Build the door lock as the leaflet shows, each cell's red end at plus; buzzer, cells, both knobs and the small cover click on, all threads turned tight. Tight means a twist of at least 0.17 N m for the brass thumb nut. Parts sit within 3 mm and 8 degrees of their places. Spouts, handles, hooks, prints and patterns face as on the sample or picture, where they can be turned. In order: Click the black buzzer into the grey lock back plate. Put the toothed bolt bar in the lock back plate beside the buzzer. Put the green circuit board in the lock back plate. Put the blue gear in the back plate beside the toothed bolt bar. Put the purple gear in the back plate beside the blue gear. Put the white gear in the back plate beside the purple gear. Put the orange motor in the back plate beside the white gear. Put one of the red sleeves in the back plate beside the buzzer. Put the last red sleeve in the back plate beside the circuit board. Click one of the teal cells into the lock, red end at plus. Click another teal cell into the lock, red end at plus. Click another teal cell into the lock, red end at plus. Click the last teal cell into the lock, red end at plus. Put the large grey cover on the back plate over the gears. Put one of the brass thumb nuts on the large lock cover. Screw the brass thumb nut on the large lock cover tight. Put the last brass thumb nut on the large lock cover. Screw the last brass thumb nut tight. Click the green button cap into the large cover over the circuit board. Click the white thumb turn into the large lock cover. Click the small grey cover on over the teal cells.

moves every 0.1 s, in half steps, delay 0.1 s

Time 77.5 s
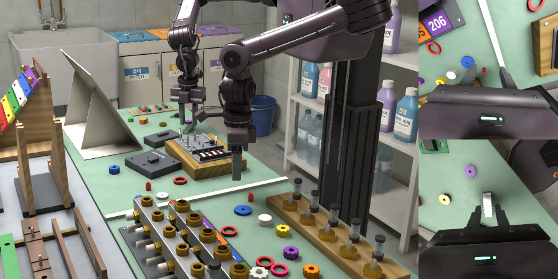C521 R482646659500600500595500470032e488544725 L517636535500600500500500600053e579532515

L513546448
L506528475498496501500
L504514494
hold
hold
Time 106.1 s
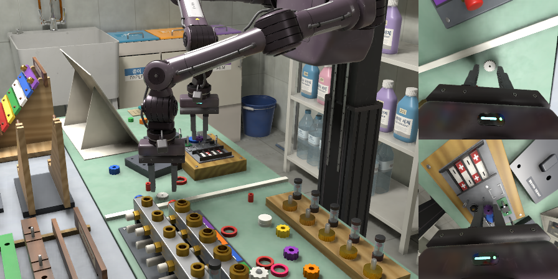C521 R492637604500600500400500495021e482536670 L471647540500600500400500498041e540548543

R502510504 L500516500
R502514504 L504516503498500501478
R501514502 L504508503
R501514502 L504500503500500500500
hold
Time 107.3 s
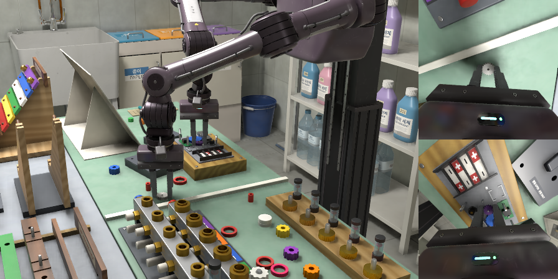C521 R492641604500600501400500495021e482537669 L470651540500600500400500498027e538550547

hold
hold
R501500502500500500500
hold
hold
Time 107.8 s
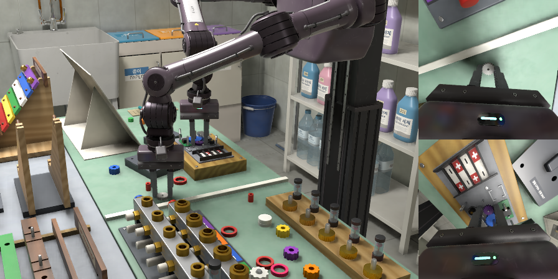C521 R492641604500600500400500494026e482537669 L470651540500600500400500498027e538550546

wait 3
R501492502
R501482502
R500460504 L504492503
R494446512500502500506 L504480505
R482454533500506500500 L509458515
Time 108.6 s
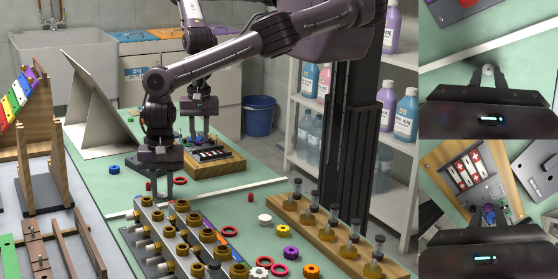C521 R492637604500600500400500495027e482535670 L470651540500600500400500498027e538550546

R467468556500510500500 L515442533
R449482579500514500500 L530436563
R437494596500516500500 L541438591e517458474
R434500604500518500500 L546456607e510464489
R436500603500518500500 L548478612
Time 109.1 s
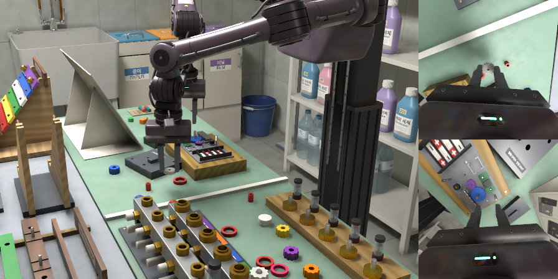C521 R481630621500600500400500505033e479530689 L475636553500600500400500498027e543540538

R434500600500518500500 L551492613e488484512
R433498598500518500500 L550498611e483488519
R434498600500518500500 L549500609e479498525
R436500599500518500500 L549500608e475502532
R435508597501518502500 L541500591e473490537
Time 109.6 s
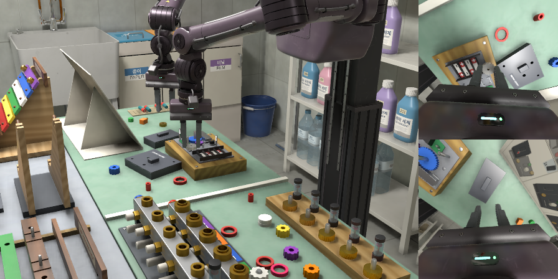C521 R462630649500600499403500522033e483530713 L488634583500600500400500498027e541536540

R435522597503518501500 L533506571e477494531
R438540593502516499500 L519512540e485506520
R444556584500514500500 L509520514e492514511
R462554560501512502500 L504516500e495512504
R479540534 L504504498e498508501
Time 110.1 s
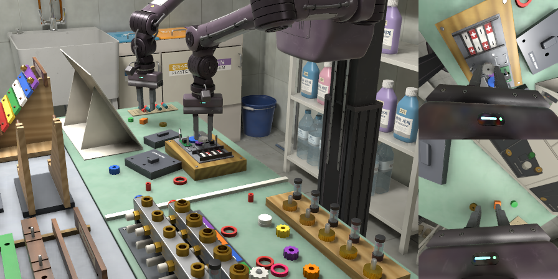C521 R444639675501600500407501538033e487533724 L495636600500600500400500498027e536536547

R493520512501502502500 Le498502501
R503506501
R504498498
hold
R502498499
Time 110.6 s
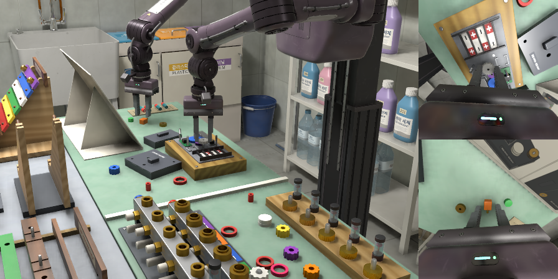C521 R441645679500600500409500540033e487536724 L495637600500600500400500498027e536537547

hold
hold
hold
R504496498
R505496496 L503500496
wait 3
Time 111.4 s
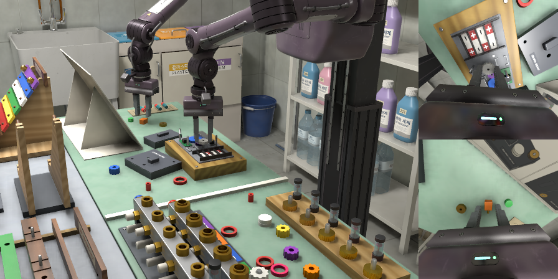C521 R441645679500600500409500540033e487536724 L495637599500600500400500498027e537537546

R503502501500510500500 L502500499
R504508500500518500500 L502502499
R504516500500516500500 L502508499
R502524499500512500500 L502514499
R502520499 L502514499
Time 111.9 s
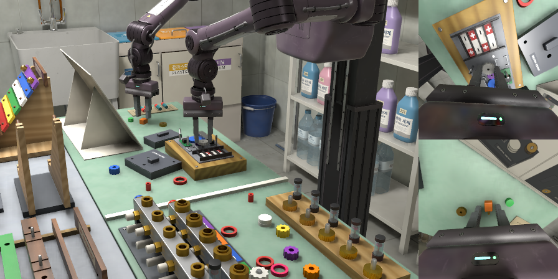C521 R442647679500600500413500549033e487537723 L495638599500600500400500498027e536537547

R502510499 L502512499
R504502500 L504506498
hold
L504500498
R502498499500502500478
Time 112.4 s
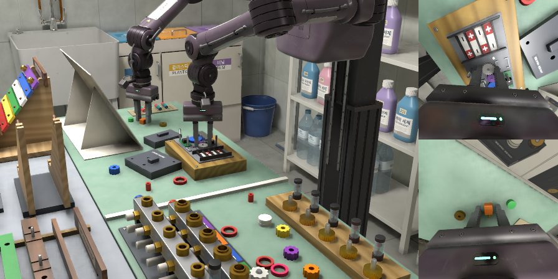C521 R442650679500600500414500551033e487539723 L495641599500600500400500498027e536539547

hold
hold
hold
hold
hold
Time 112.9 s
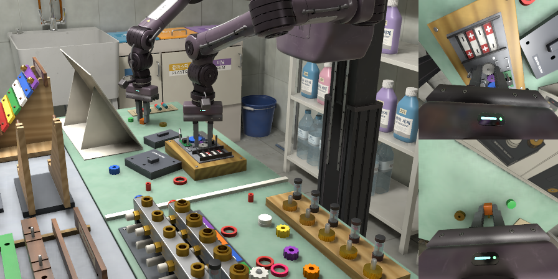C521 R442650679500600500415500552018e486539722 L495641599500600500400500498027e536539547

hold
hold
L502500499500500500510
L502500499500500500505
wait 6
R504490498 L502492499
R505480497 L504482498
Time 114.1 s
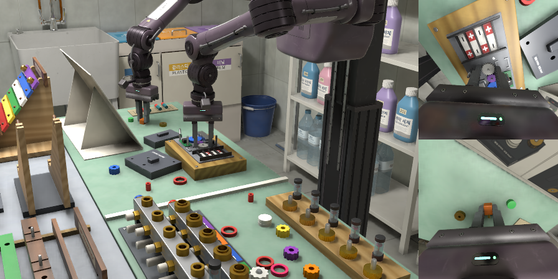C521 R442650679500600500415500552018e486539722 L495641599500600500400500498032e536539547

R509460487501502502500 L509470487500498500500
R519442471500506500500 L516466473500496500500
R534428442500512500500e495470485 L529476444501494502500
R548428415500516500500 L544492415500490500495
R556436398500518500500 L551500396500486500500
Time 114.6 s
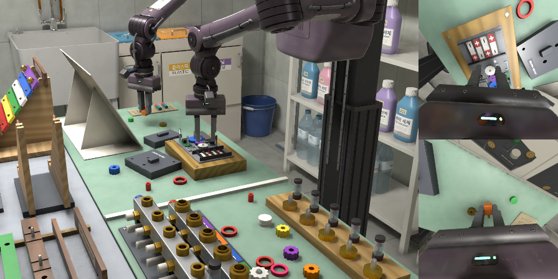C521 R445638672500600500417500556018e487534724 L498635593500600500400500495032e541535540

R561452394502522499500 L553500393500486500500
R561470394502522499500 L553498393500486500500e583492437
R560488397500522500500 L553498393500486500500e584488447
R560496397498522501500e480502415 L553498393500486500500
R559498395497520499500e484488401 L554502395500486500500
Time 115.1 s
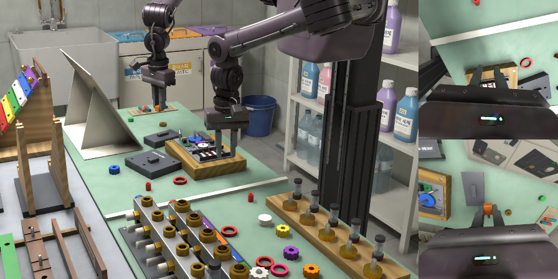C521 R461627644500600501430499571018e482532709 L512635563500600500402500482027e564533521

R559498395499520498500e490490399 L552514396500486500500
R560500397500522500500e496506398 L550528404499488498500
R560498397500522500500e503498399 L535536428497492499500
R557500400500522500500e512494395 L522540458498494501500
R551502407498520501500e518504403 L512526483
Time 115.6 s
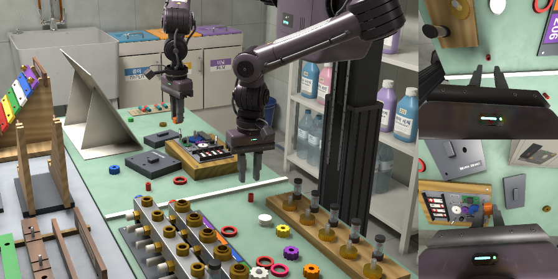C521 R477627614500600501445500584018e480530683 L525640537500600500404500471027e585534514

R548508420498518501500 L503508496
R534524446498512501500
R518540472498506501500
R506542493 L500498504
R501534502
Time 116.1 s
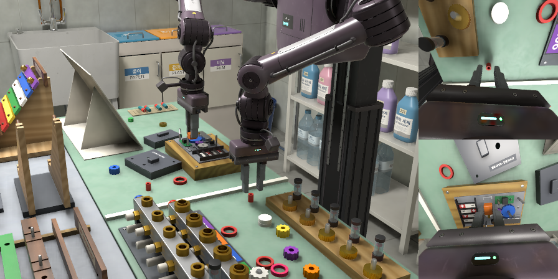C521 R488633595500600500457500591018e484534663 L526644534500600500405500470027e586536513

R500518504
R501504502
hold
hold
R502500504
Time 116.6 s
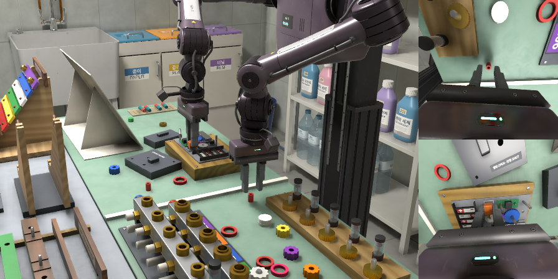C521 R488638595500600500458500591018e484537662 L526644535500600500405500470027e586536513

hold
hold
hold
R500498504 L500498504
R499498507
L500498504
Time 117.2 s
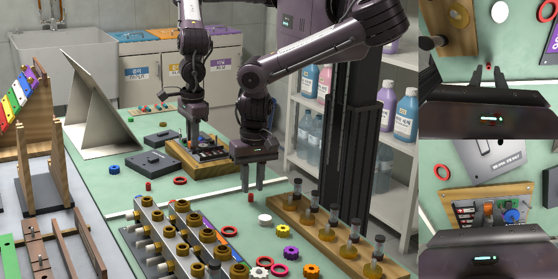C521 R488638595500600500458500591018e484537663 L526644535500600500405500470027e586536513

hold
hold
R501500502508500498500 L501502502
R502502504515500495500 L499508503
R504504503517500494500 L501518502
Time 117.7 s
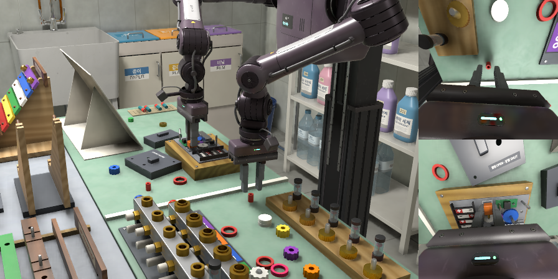C521 R487638596500600502458498591018e485537661 L526644535500600500405500470027e585536513

R503504501516500497500e523498451 L501526502
L500522504e481506502
R501498502 L502512504500500500481e483498506
R499502503 L501502502500500500500e488500503
R499502503
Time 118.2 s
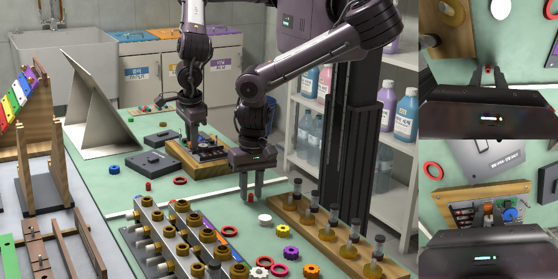C521 R487639595503599513457490590018e489536653 L525650535500600500405500470027e583538514

R499500498 L501498502
R498500496
R500500500494500501500
R500500500485500505500
R500500500480500505500
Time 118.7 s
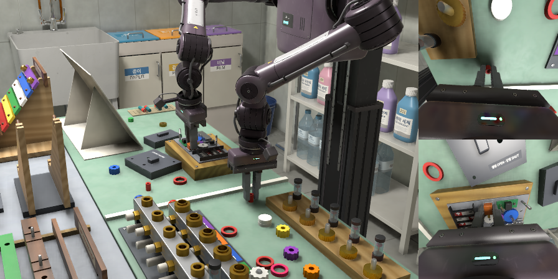C521 R487639595503599512457491590018e489536653 L525650535500600500405500470012e583538514

R501500502482500504500
R501500502
R502504504
hold
R503502505
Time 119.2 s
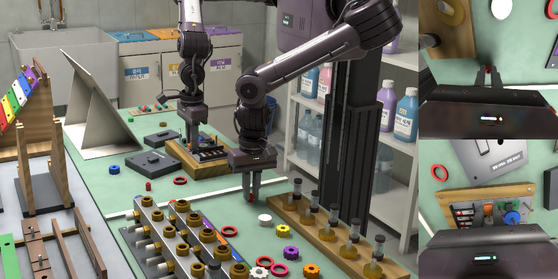C521 R487640595500600501457499591018e485536661 L525650535500600500405500470012e583538514

hold
hold
R501498502
hold
hold
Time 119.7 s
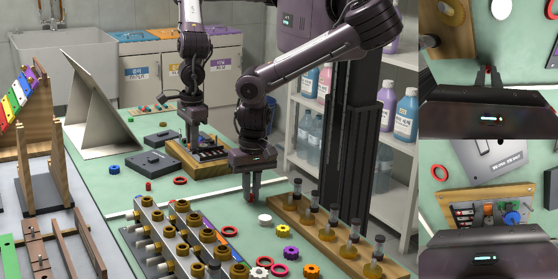C521 R487640595500600500457500591018e485536661 L525650535500600500405500470012e583538514

hold
R501498502498500501510
R502498504498500501505
hold
hold
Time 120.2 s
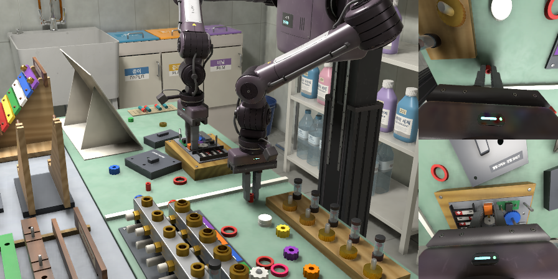C521 R487640595499600500457500590028e485536661 L525650535500600500405500470012e583538514

R501500502
hold
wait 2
R502492504 L502492504
R503482505 L501482506
R502464508 L497460517
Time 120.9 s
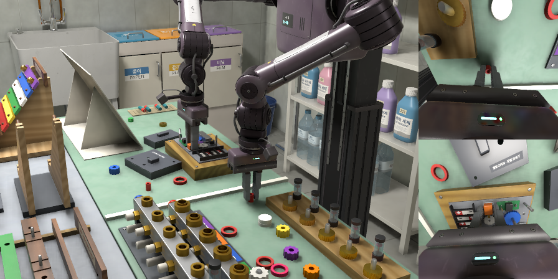C521 R487640595499600500457500590023e485536661 L525649535500600500405500470012e583538514

R499450516499500498538 L489440534500502500500
R491454542 L480430565500506500500
R485470571500500500500 L471430593500510500500
R477486597 L466440611499512498500e425474524
R473496612 L464454616499512498500e411476536
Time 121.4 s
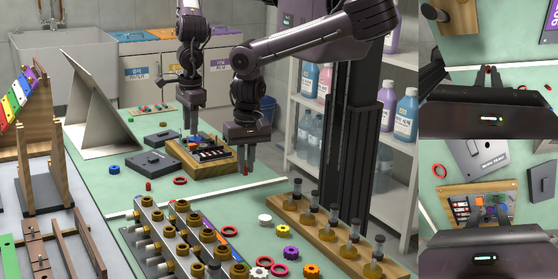C521 R486630604500600500458500591043e482530672 L521634548499600500403500474012e579533515

R474500618 L464474616500510500500e408490544
R474498618500502500500 L466490616500510500500e409502550
R476498618 L468498615500512500500e408506559
R476500618 L467500613500512500500e410506571
R473500617 L468500606501510502500e421502572
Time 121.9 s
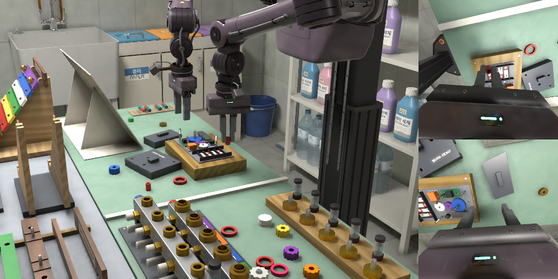C521 R478629635500600499458501591061e481527702 L511628580500600500401500484012e554530528

R473500617 L473500592501508502500e435488573
R475498616502502499500 L482502561e459486550
R475498616 L494508529500502500500
R476496613 L499504507502502499500
R476498613 L502500499
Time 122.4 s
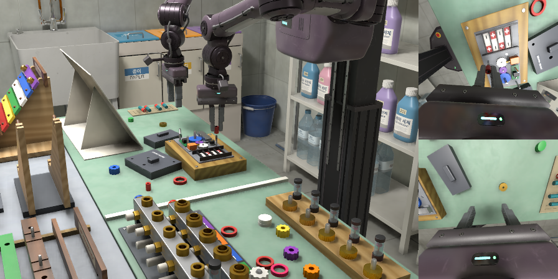C521 R470629668501600499459501591061e492528731 L505629601500600499400500491012e539529543

R475500616
R473500617501502502500
R473510617 L502500499
R475522616
R476542609
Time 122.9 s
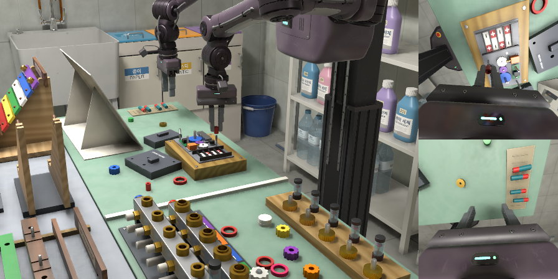C521 R462630700500600499460501592061e510535750 L505629601501600500400501491012e539529543

R478556599
R485554571
R493542541
R497524517
R502506504
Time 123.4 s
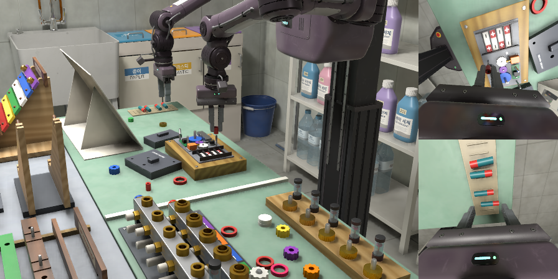C521 R457644723500600500460500592061e514538754 L504630601501600500400501491012e539529543

hold
hold
hold
hold
hold
hold
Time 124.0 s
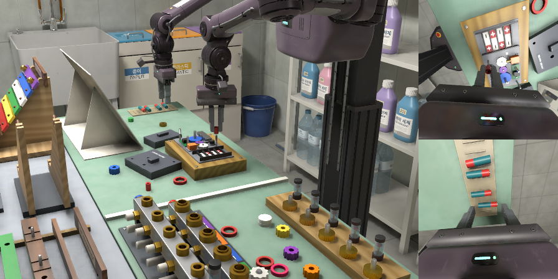C521 R457645723500600500460500592061e514538754 L505629601501600500400501491012e539529543

R504498494 L505500496
hold
hold
hold
L502500499
L504504498
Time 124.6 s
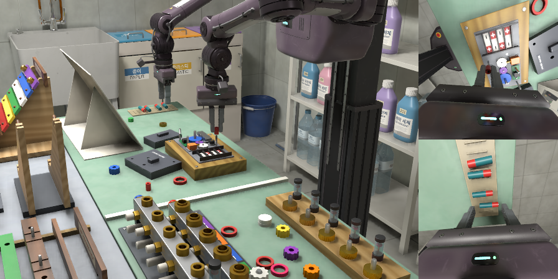C521 R457645723500600500460500592061e514538753 L505630600501600500400501491012e540529543

L504512498
L504518498
L502522499
L502524499
L504524498
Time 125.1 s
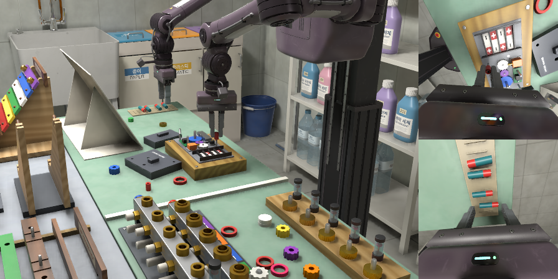C521 R457645723500600500460500592061e514538753 L505634600501600500400501491012e539532543

L504522498
L502520499
L503516501
L504510500
hold
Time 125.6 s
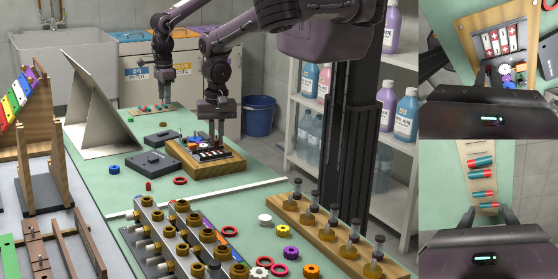C521 R457645723500600500460500592061e514538753 L505640600501600500400501491012e538536544

hold
L502498499
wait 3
L504498498500500500510
L504500498500500500505
L502500499
hold
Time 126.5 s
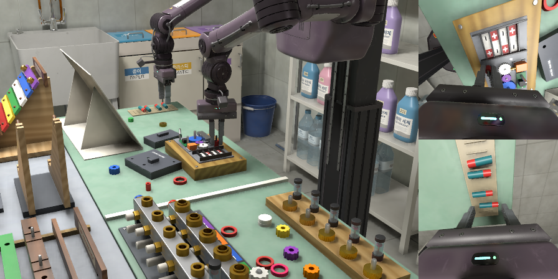C521 R457645723500600500460500592061e514538753 L505640600501600500400501491012e538536544

hold
hold
hold
L504494498
L504486498
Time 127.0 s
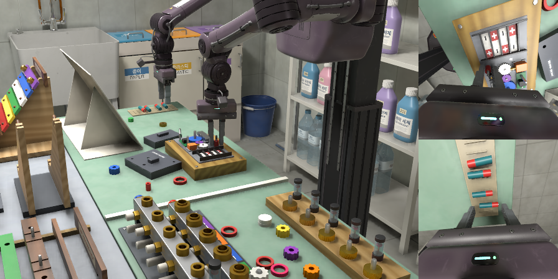C521 R457645723500600500460500592061e514538753 L505640600501600500400501491017e538536544

L501470497
L500452496501502502509
L486452480501508502500
L467466458500516500500
L446482437500524500500
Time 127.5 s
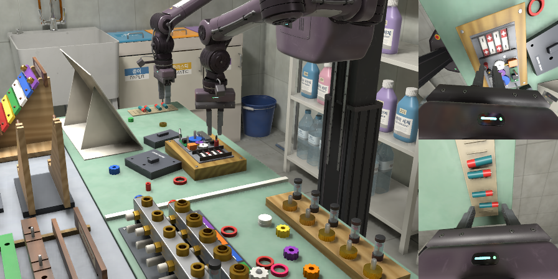C521 R457645723500600500460500592061e514538753 L502630597500600500400500496017e540531542

L431494420500532500500e503480501
L425498412500536500500
L424498410500536500500
L424502410498536501500
L424508410499536503500
